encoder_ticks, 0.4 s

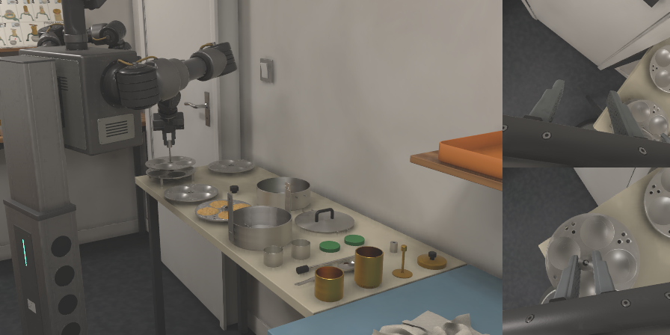R joints 97 -8 -105 96 -55 -17 -41, 482 151 950, 29 37 -88, 80 -60 1, 18. L joints 112 58 -98 117 -84 -8 -24, 539 394 1077, 42 6 -91, 14 -99 0, 60. Torso joints 752. Base. Camera -838 -1536 1455, 69 67 -28, 69 -72 -1
3146,1954,851,3136,1418,1856,1577,18,3317,2708,932,3377,1093,1956,1776,60,752,0,0,2048

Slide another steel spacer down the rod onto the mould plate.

3094,1949,816,3109,1453,1819,1540,0,3317,2708,932,3377,1093,1956,1776,60,752,0,0,2048
